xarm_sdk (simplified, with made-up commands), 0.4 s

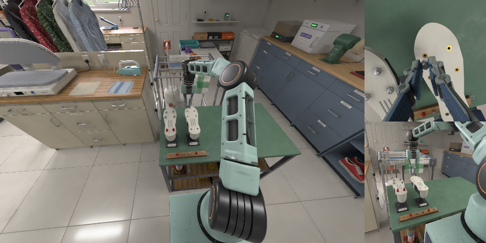R 667 24 212, 0 0 -100, -6 -100 0, 13. Base. Camera -1 128 783, 67 -6 -74, -9 -100 0
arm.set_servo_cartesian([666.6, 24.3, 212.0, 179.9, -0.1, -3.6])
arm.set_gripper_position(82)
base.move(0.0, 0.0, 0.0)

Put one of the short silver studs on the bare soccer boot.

arm.set_servo_cartesian([668.0, 24.2, 183.2, 179.8, -0.1, -3.1])
arm.set_gripper_position(0)
base.move(-0.1, -0.2, 0.0)
